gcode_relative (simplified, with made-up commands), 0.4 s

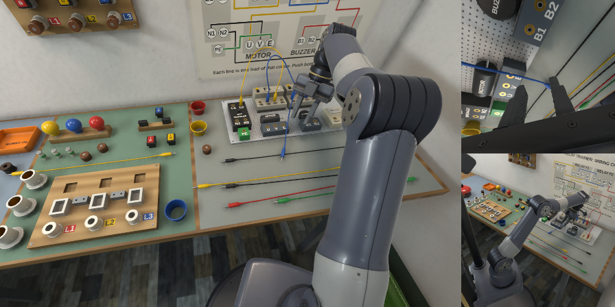R 560 141 90, -36 13 -92, -33 -94 0, 34. Base. Head 20 52. Camera 12 179 545, 58 21 -79, 34 -94 0

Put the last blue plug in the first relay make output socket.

G91 G1 X-41.6 Y3.3 Z-12.2 A6.1 B16.3 C-10.2 S33.9
